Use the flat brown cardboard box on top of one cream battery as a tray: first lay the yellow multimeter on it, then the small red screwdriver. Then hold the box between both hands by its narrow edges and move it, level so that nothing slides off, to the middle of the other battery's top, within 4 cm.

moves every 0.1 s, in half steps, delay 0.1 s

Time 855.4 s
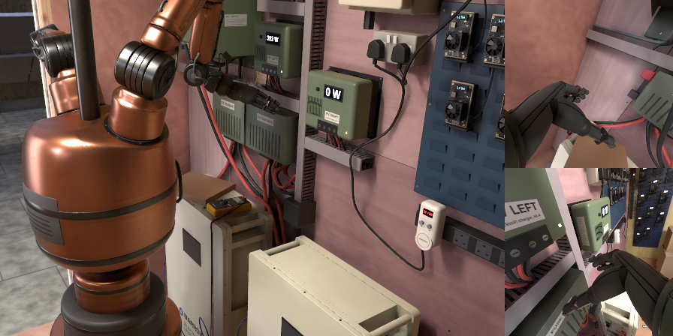C521 R511585604565551557565503424080t513490603i518589604m503590605r489590602e474492579 L415621671594531514515500401081t513510603i518411604m503411605r489410602e332554664

hold
Lm500501500
Li498500500m500516499r500509501
Li496500500m500537488r500536496
Li496500500m501546468r502553473
Li497500500m502534463r502543457
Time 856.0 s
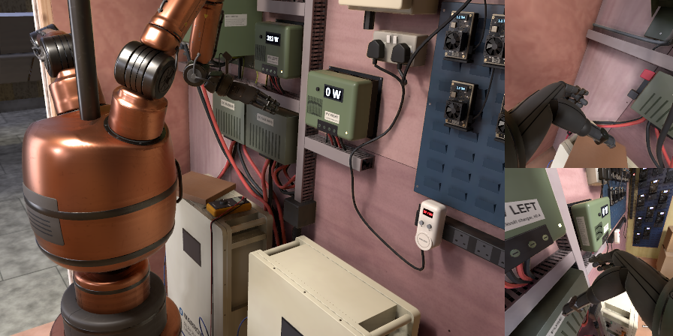C521 R511585604565551557565503424080t513490603i518589604m503590605r489590602e474492579 L415621671594531514515500401068t513510603i514411604m504449592r489448596e332554664

Lr502519463
hold
Lm500501494r500501494
Lm500500496r500500496
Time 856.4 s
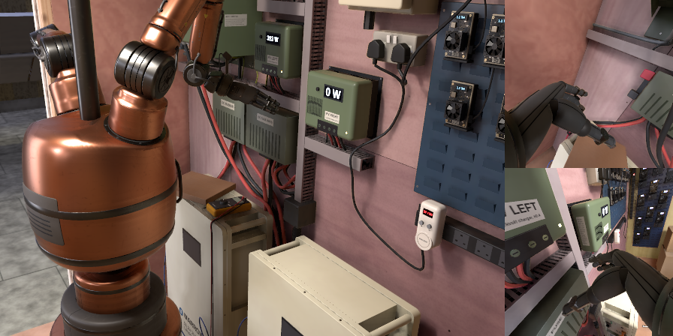C521 R511585604565551557565503424080t513490603i518589604m503590605r489590602e474492579 L415621671594531514515500401061t513511603i513411604m505464564r491467558e332554664

Rt506503501i500503499m500501500
Rt531522501i501508497m500508499r500503499 Lr500499498
Rt548548489i503520488m500521494r499511496
Rt542569472i504526481m500528489r497523487
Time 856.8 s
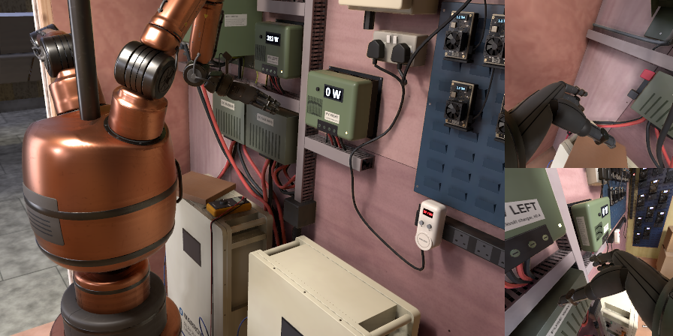C521 R511585604565551557565503424076t544510604i519597601m503599604r489594601e474492579 L415621671594531514515500401061t513511603i513411604m505463563r491466556e332554664

Rt509574461i504523481m500525486r496526483
Rt488552470i502514487m500518487
Ri501504496m501508493
Rt491508497i499500500m500501499r500502497
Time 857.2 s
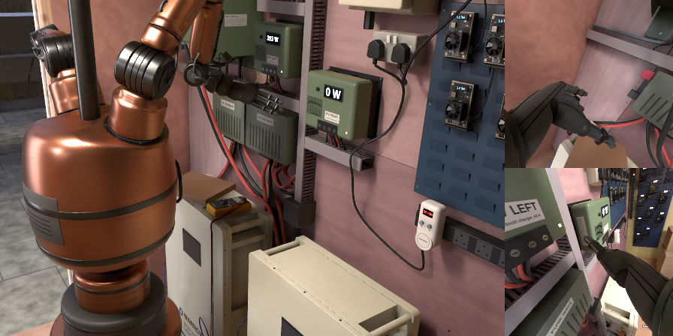C521 R511585604565550557565503424027t554582565i522617585m503627588r485620584e474492579 L415621671594531514515500401061t513511603i513411604m505463563r491466556e332554664

Rt495496504i494480515m500478513r500492507
Rt492483509i492452522m500435512r502458518
Rt484471509i494435515m501420485r505424500
Rt475464501i498449504m502439463r506428467
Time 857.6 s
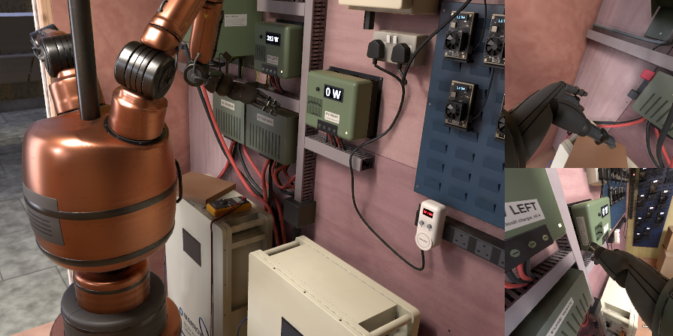C521 R511585604565551557565503424000t542569574i514571608m503563600r488574601e474492579 L415621671594531514515500401061t513511603i513411604m505463563r491466556e332554664

Rt477470495r503459455
Rt485481495i500491498
Ri500498499m500498494
Rt495497497m500499495r500500497
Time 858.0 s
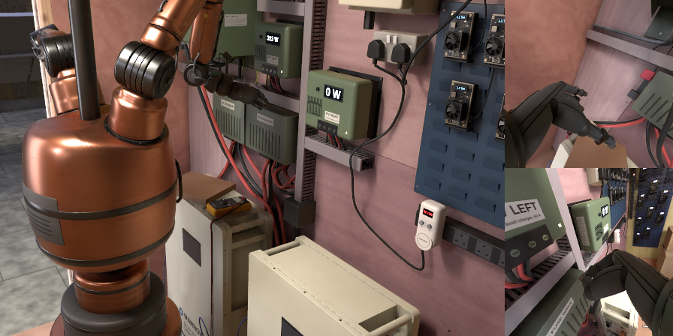C521 R511585604565551557565503424000t521539570i514542605m505537566r491534557e474492579 L415621671594531514515500401061t513511603i513411604m505463563r491466556e332554664

Rt498498499m500500496 L502500499
Rt498498498i500498499 L507500496499504502500
Ri500497499 L517500493499510504500
L529500486500516506500e535484517
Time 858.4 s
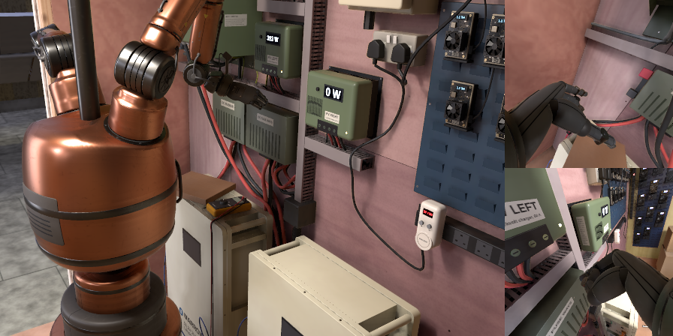C521 R511585604565551557565503424000t518537568i515539604m505537562r491534556e474492579 L417621670594533511511500401061t513511603i513411604m505463563r491466556e333553665

Ri500499500 L539500481502522509500e549476523
L547500475501528511500e558470524
L554502468500534513500e568466523
Ri500501501 L557502463502538515500e575460521
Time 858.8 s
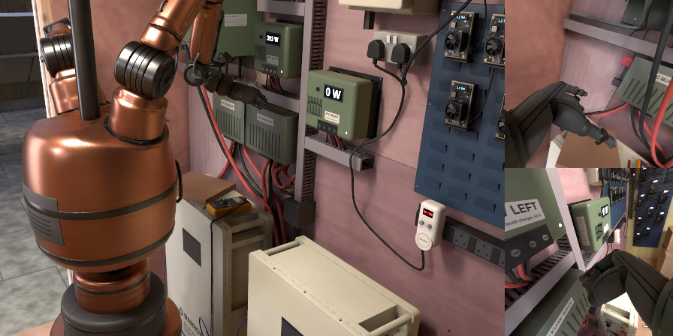C521 R511585604565551557565503424000t518537567i515539604m505537562r491534556e474492579 L427622663591540492490501400061t513511603i513411604m505463563r491466556e346547670

L558500459503540518500e581452516
R501498498 L559498455505542518500e591448511
L558496455509542519500e598446502
L554494454510542522500e594440493
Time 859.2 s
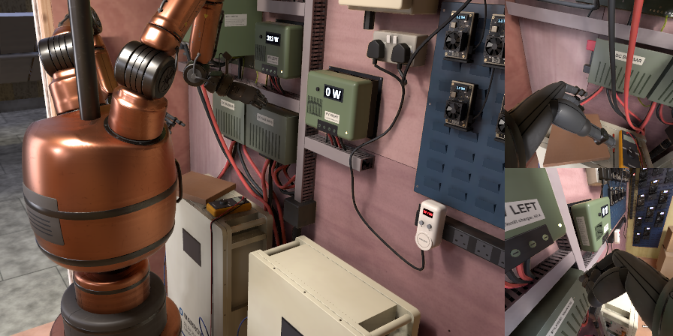C521 R511585604565551557565503424000t518537567i515539604m505537562r491534556e474492579 L440622653578553467460502408061t513511603i513411604m505463563r491466556e365537673

L549492454512542522500e595438483
L544490457513540521500e589440475
L542488458513538519500e585440467
L537486461515534519500e577442461
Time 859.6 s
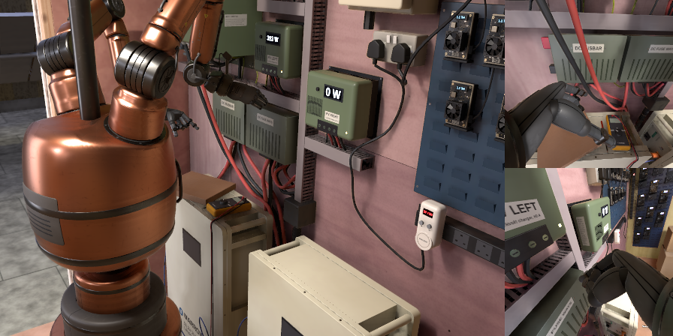C521 R511585604565551557565503424000t518537567i515539604m505537562r491534556e474492579 L450621641553569451431501427061t513511603i513411604m505463563r491466556e385523668

L531484466516530517500e565444457
L528484469514526515500e555452458
L525484474513524512500e546458459
L519484479512520510500e536464463
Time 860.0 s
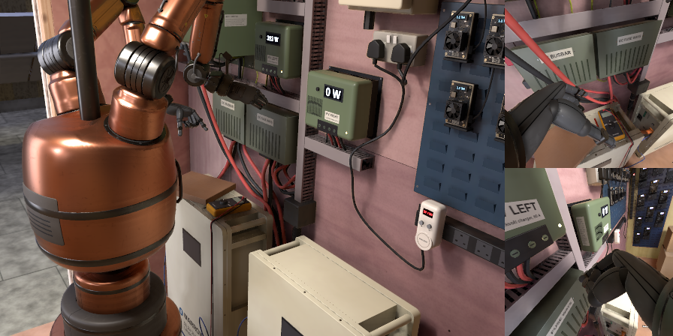C521 R511585604565551557565503424000t518537567i515539604m505537562r491534556e474492579 L455618635536579450418500442061t513511603i513411604m505463563r491466556e397512659

L516486482510516507500e527470466
L513490485508512507500e518478474
L507494490505506504500e511486485
L503496497502502501500e507494492
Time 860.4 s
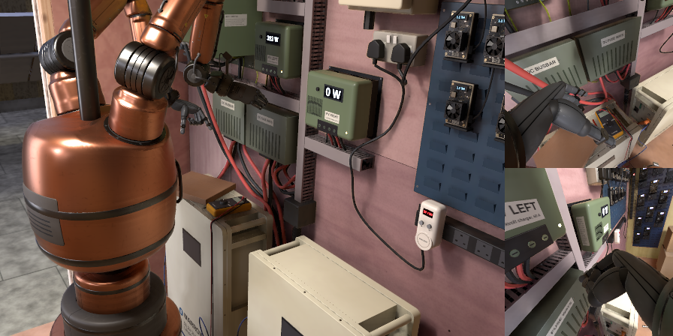C521 R511585604565551557565503424000t518537567i515539604m505537562r491534556e474492578 L457616632529583452415500448061t513511603i513411604m505463563r491466556e402507653

Le503498497
L500498500
hold
hold
R500506513501500502500
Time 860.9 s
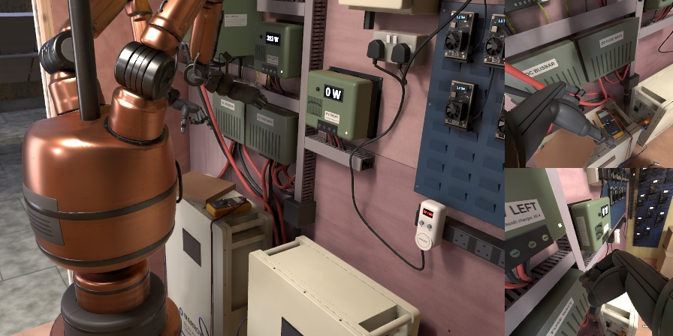C521 R511585604564551557565503424000t518537567i515539604m505537562r491534556e474492578 L457616632529583452414500448061t513511603i513411604m505463563r491466556e402507652

R499514523502500507500
R492520519503500511500
R483524509506502516500
R475532505508502521500
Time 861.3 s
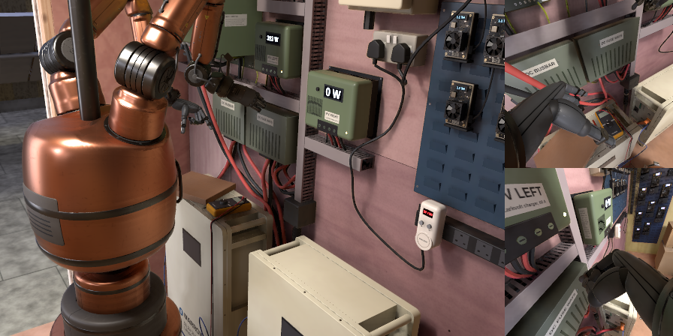C521 R508591608560555559564512424000t518537567i515539604m505537562r491534556e475493580 L457616632529583452414500448061t513511603i513411604m505463563r491466556e402507653

R469540507509500526500
R464546510510500530500
R461550511513502533500
R461552511512502535500
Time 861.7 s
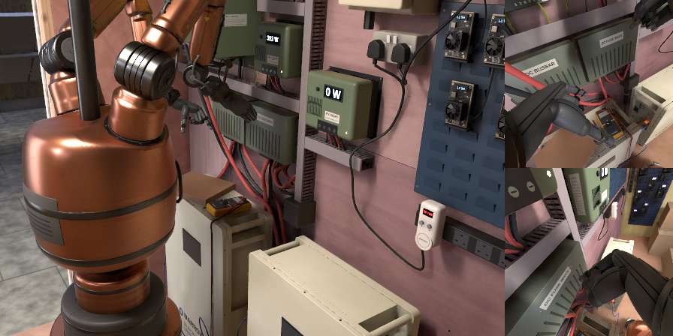C521 R501600610548561563559530425000t518537567i515539604m505537562r491534556e477495581 L457616632529583452414500448061t513511603i513411604m505463563r491466556e402507653

R462552509512502535500
R464550508511502533500
R468544509510500528500
R474534509508500523500
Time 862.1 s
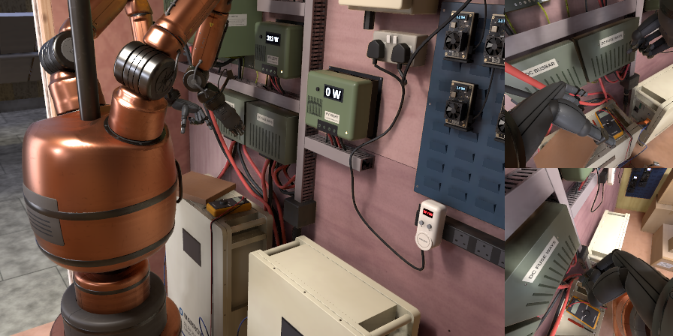C521 R492612613532566568548551428000t518537567i515539604m505537562r491534556e482499582 L457616632529583452414500448061t513511603i513411604m505463563r491466556e402507653

R479528506505500518500
R485520502504500514500
R490512499503500509500
hold
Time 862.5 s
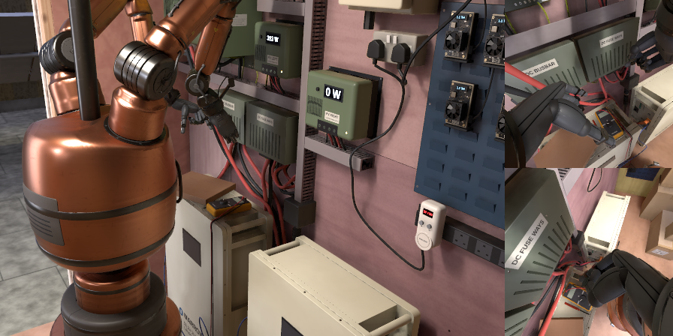C521 R489616613527566570542557430000t518537567i515539604m505537562r491534556e484502582 L457616632529583452414500448061t513511603i513411604m505463563r491466556e402507653

hold
R500500500
hold
R500500500 L500500500
R500504500 L500504500
R500512500e502514499 L500514500e499514502
R500524500e501524496 L500524500e498526499
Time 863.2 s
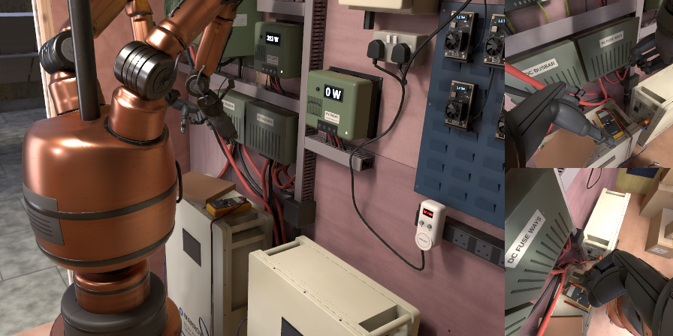C521 R489617613526566570542557430000t518537567i515539604m505537562r491534556e485503582 L457617632529583452414500448061t513511603i513411604m505463563r491466556e402509653

R500534500e499534498 L498534499e496534499
R500540500e500540500 L498540499e500540500
R498548499e503548505 L500548500e505548504
R498550499e504550507 L500550500e505550504
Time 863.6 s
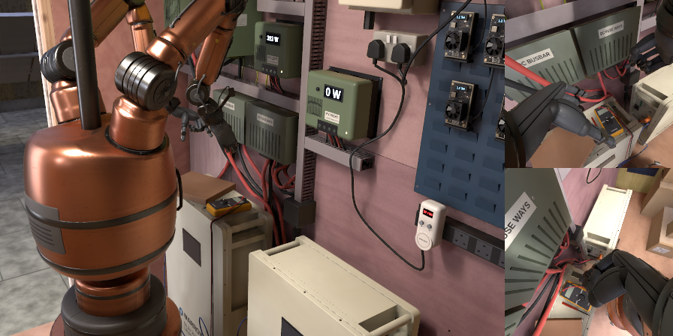C521 R489625613527566570542557430000t518537567i515539604m505537562r491534556e485513583 L457625632529583452414500448061t513511603i513411604m505463563r491466556e403518653

R500544500e501544502 L500546500e501544502
R500540500e501540498 L500540500e500540500
R501540498e501540498 L501538498e500540500
R501540498e500540500 L500540500e500540500
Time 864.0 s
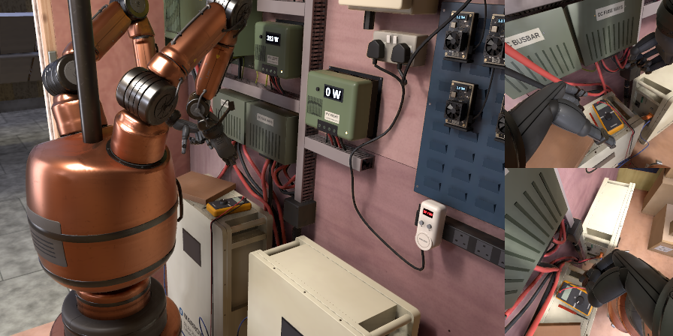C521 R489635613527566570542557430000t518537567i515539604m505537562r491534556e486522583 L457635632529583452414500448061t513511603i513411604m505463563r491466556e403527653

R500542500e499542502 L500542500e502542501
R498540499e500540500 L500540500e500540500
R498540499e500540500 L498540499e500540500
R500538500e501538498 L498538499e498538499
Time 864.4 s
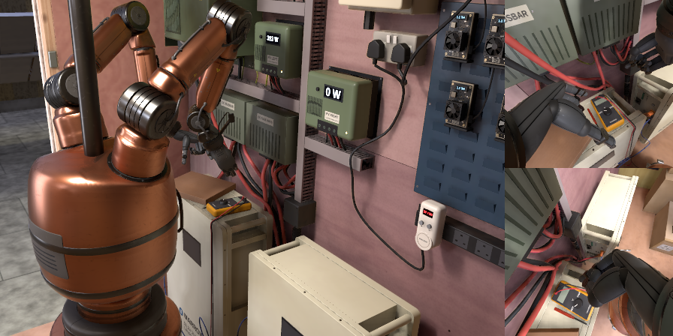C521 R489645613527566570542557430000t518537567i515539604m505537562r491534556e485532583 L457645632529583452414500448061t513511603i513411604m505463563r491466556e403537653

R500540500e501540498 L500540500e500540500
R500540500e500540500 L500540500e500540500
R500538500e499538498 L500538500e498538499
R500540500e500540500 L500540500e498540499
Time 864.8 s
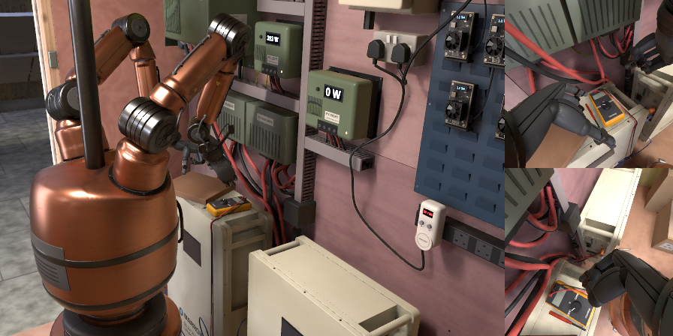C521 R489654613526566570542557430000t518537567i515539604m505537562r491534556e485540583 L457654632529583452414500448061t513511603i513411604m505463563r491466556e403546653

R498540499e500540500 L501540498e500540500
R500540500e500540500 L501540498e500540500
R500540500e500540500 L498540499e500540500
R500540500e500540500 L498540499e500540500
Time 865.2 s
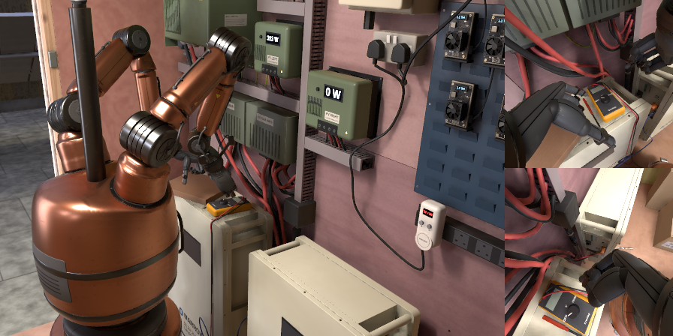C521 R489664613527566570542557430000t518537567i515539604m505537562r491534556e485550583 L457664632529583452414500448061t513511603i513411604m505463563r491466556e403555653

R498538499e501538498 L500538500e498538499
R499536498e497536495 L500534500e497536497
R501528498e495528490 L500528500e494528494
R500518500e496518493 L500518500e495520496
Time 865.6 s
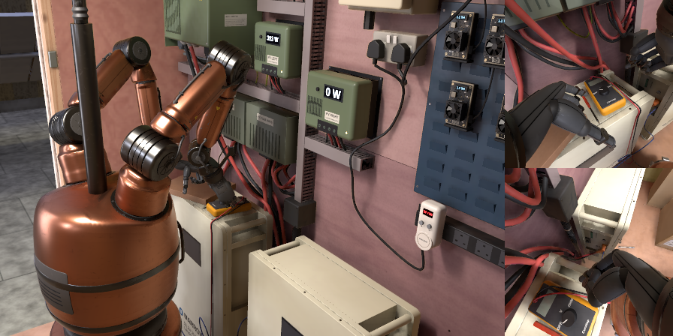C521 R489672613526566570542557430000t518537567i515539604m505537562r491534556e485557582 L457672632529583452414500448061t513511603i513411604m505463563r491466556e402562653

L500508500
L500502500
hold
hold
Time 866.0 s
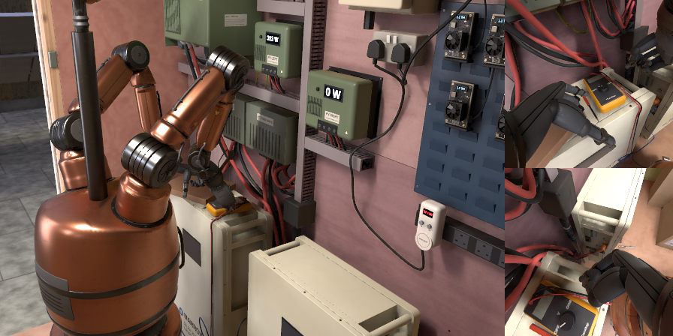C521 R489672613526566570542557430000t518537567i515539604m505537562r491534556e485558582 L457673632529583452414500448061t513511603i513411604m505463563r491466556e402563653

hold
R502500501 L509500505
R503500503 L521500513
R506500506 L535500521
